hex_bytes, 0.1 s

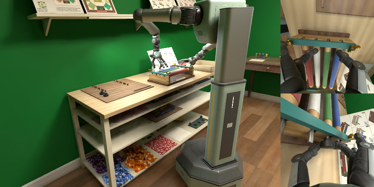R 451 423 1952, -84 52 -14, -52 -71 49, 34, tips 0 -27 144, 23 78 145, 0 25 146, -23 78 145. L 142 348 1670, 3 100 -2, -67 4 74, 50, tips 0 35 145, 23 -102 129, 0 -33 147, -23 -102 129. Base. Camera 503, -2 34 94, 100 5 0

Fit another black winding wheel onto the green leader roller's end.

7F87FA803800800800D888007F180E8008008008008258198008008008048038258008008009AF800800800800800800800800800800800800800800800
